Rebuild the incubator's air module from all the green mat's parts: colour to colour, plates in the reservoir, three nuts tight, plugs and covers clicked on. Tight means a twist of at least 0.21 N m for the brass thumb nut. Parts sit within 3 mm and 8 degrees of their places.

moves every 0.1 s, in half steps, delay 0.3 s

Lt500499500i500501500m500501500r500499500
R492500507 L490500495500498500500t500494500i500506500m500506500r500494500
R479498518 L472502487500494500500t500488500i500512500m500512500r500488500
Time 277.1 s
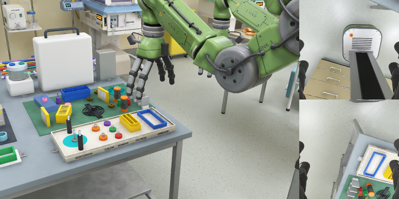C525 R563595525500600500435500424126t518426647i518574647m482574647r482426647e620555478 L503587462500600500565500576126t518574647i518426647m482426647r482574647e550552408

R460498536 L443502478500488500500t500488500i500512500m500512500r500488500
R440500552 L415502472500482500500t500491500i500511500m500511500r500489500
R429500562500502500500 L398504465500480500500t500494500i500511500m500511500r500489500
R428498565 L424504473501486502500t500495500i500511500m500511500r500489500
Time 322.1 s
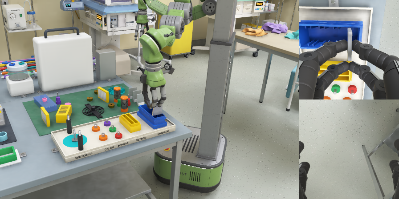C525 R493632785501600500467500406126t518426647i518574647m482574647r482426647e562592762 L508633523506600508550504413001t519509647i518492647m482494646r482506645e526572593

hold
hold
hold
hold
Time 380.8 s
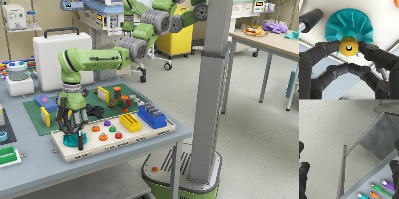C525 R473632730501600500466500406126t518426647i518574647m482574647r482426647e542592707 L434644490493599489584500445019t518517646i518482646m482495641r482505641e486589558

L499496515500608500500i500532484m500518490
L502496516501608502500r500482490
L506496515501608502500t500477490i500531485m500517491r500483491
L507496514500608500500t500478490i500530486e493482488
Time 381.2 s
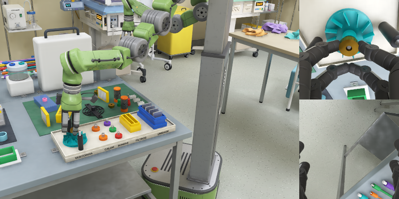C525 R473632730501600500466500406126t518426647i518574647m482574647r482426647e542592707 L432644493487599498517500401019t518517646i518482646m482495642r482505642e487587556

L509496514498608501500t500479491m500516492r500484492e489480487
L513496512500608500500i500528487m500515492r500485492e490476489
L514496510500610500500t500480492i500527488m500514493r500486493e487472488
L515496507500610500500t500481492i500526489m500513494r500487494
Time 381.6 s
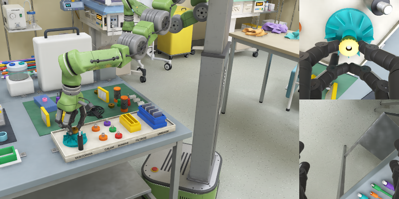C525 R473632730501600500466500406126t518426647i518574647m482574647r482426647e542592707 L433644496489599509440500420019t518517646i518481646m482495642r482505642e486583553

L517496505500608500500t500482492i500525489m500512494r500488494
L517496500498608501500t500483493i500524490m500510495r500490495
L516496498498608501500t500484494i501522491m500509496r500491496
L515496494500608500500t500485494i501521491m500508496r500492496
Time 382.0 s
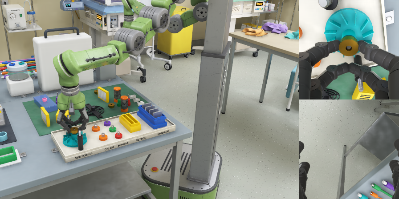C525 R473632730501600500466500406126t518426647i518574647m482574647r482426647e542592707 L436644498499599514400500491020t519517647i518481646m482494642r482505642e483578551

L514498493500608500500i501520492m500507497r500493497
L513498489500610500500t500486495i501519493m500506497r500494497
L509496490500600500500i501518493
L506496493500562500500t500487495i501518494m500505498r500495498
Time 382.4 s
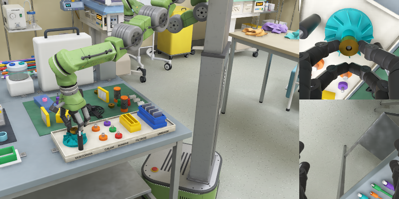C525 R473632730501600500466500406126t518426647i518574647m482574647r482426647e542592707 L439644497509599511425500566020t519517647i518481646m482494642r482506643e481574550

L503498497500522500500i501517494m500504498r500496498
Lt499488495i501516494m500503498r500497498
Lt499488496i501514495m500502499r500497499
L503498501t500491497i501511496r500498499
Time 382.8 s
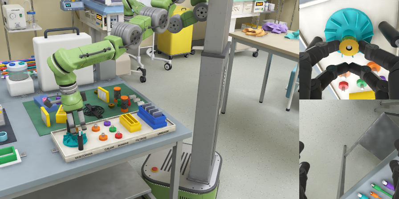C525 R473632730501600500466500406126t518426647i518574647m482574647r482426647e542592707 L440644495514599504474499597020t519518647i518481646m482494643r482506643e480573552

L503498503499496503500t500497499i500504499m500501500r500499500
L503496503497488503500t501500500i500499500m500500501r500501500
L502486506499468503500t500501500i500499500m500499500
L501476508500446500500t500501500i500498500m500498500r500502500
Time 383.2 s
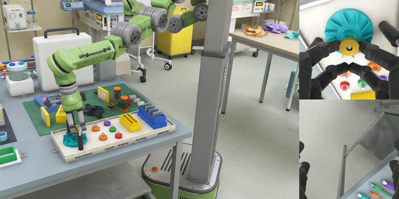C525 R473632730501600500466500406126t518426647i518574647m482574647r482426647e542592707 L440644495514599504475500597021t518518647i518481646m482493643r482506643e480573552

L497472510500418500500t500502500i500498500m500497500r500502500
L493474511501396502500t500503499i500497500m500496500r500504500
L492484512501388502500t500502500i500498500m500492502r500508502
L490494508503386501500t500501499i500500499m500491502r500510502
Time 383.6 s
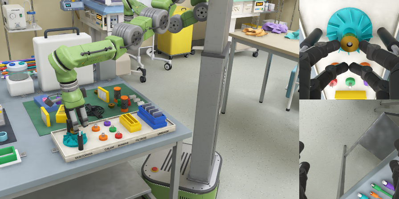C525 R473632730501600500466500406126t518426647i518574647m482574647r482426647e542592707 L440641496511599507446500584025t518521648i518479647m482492643r482508643e481574552

L489498504503384501500t500499500i500501500m500491503r500509503
L488496502501384502500m500494502r500507502
L487498500500384500500m500496501
L488500496503384501500
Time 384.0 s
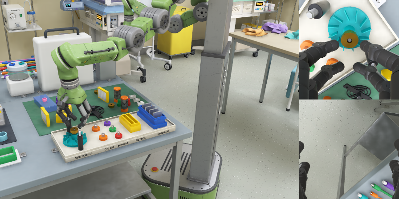C525 R473632730501600500466500406126t518426647i518574647m482574647r482426647e542592707 L437639498501599513401499515029t518523647i518478646m482484645r482516645e483576551

L490496491501386502500
L494498489501384502500m500499500
L496498489501384502500r500501500
L500498487503384501500
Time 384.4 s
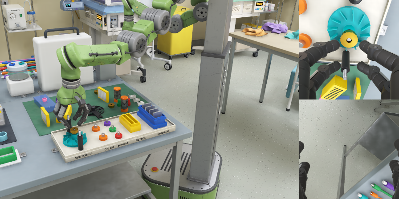C525 R473632730501600500466500406126t518426647i518574647m482574647r482426647e542592707 L434639497490599510426499433028t518522647i518478647m482479646r482521646e485581552

L502498489503384501500
L504498488500384500500
L508498488500384500500
L511498490501386502500
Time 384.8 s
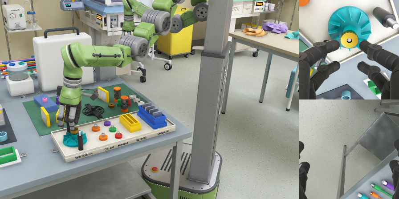C525 R473632730501600500466500406126t518426647i518574647m482574647r482426647e542592707 L432639493485599499504500400028t518522647i518478647m482478646r482522646e487586555

L514498491501384502500
L517498494503384501500
L516498498503384501500
L517500500500384500500
